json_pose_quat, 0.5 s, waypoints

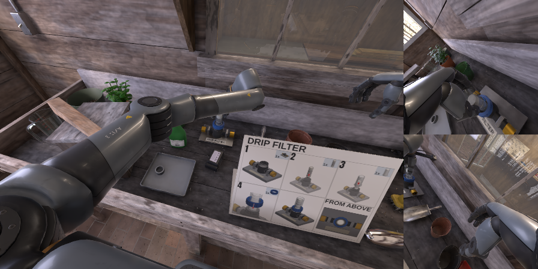R 653 -348 324, 1 0 -100, 93 37 1, 55, tips 17 11 124, 27 83 125, 6 83 125, -16 83 121. L 702 103 152, 0 -1 -100, -27 -96 1, 31, tips 16 -22 123, 26 -69 125, 6 -70 125, -14 -63 121. Base. Head 16 47. Camera 127 22 630, 66 19 -73, 28 -96 0
{"right": {"position": [0.653, -0.348, 0.324], "rotation": [0.005, 0.563, 0.826, 0.003], "gripper": 0.055, "thumb": [0.017, 0.011, 0.124], "index": [0.027, 0.083, 0.125], "middle": [0.006, 0.083, 0.125], "ring": [-0.016, 0.083, 0.121]}, "left": {"position": [0.702, 0.103, 0.152], "rotation": [0.006, 0.991, -0.135, 0.001], "gripper": 0.031, "thumb": [0.016, -0.022, 0.123], "index": [0.026, -0.069, 0.125], "middle": [0.006, -0.070, 0.125], "ring": [-0.014, -0.063, 0.121]}, "base": [0.000, 0.000, 0.000], "head": [0.279, 0.820]}

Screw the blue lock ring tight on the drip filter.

{"right": {"position": [0.652, -0.347, 0.324], "gripper": 0.056, "index": [0.026, 0.083, 0.125]}, "left": {"position": [0.702, 0.103, 0.140], "rotation": [0.002, 0.991, -0.137, 0.001], "gripper": 0.016, "thumb": [0.018, -0.032, 0.121], "index": [0.025, -0.065, 0.124], "middle": [0.005, -0.063, 0.123]}}
